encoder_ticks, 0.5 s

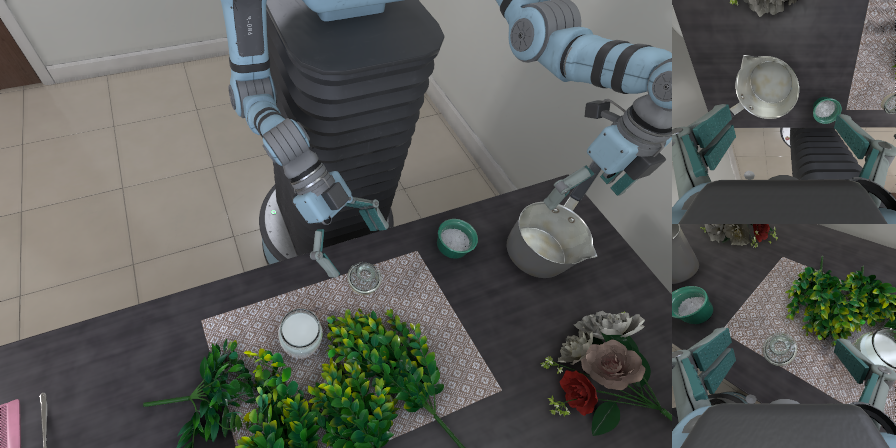R joints 5 4 112 25 -71 -27, 472 -146 864, 67 35 -65, 49 -87 3, 120. L joints 69 0 46 0 -115 0, 552 212 984, 0 0 -100, 0 -100 0, 120. Torso joints 353. Camera 777 -351 1511, -48 24 -84, 36 93 6
2101,2092,3323,2332,1236,1741,120,2829,2048,2572,2047,743,2048,120,353

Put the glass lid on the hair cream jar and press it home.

2096,2068,3318,2313,1235,1757,120,2829,2048,2572,2048,743,2048,120,353
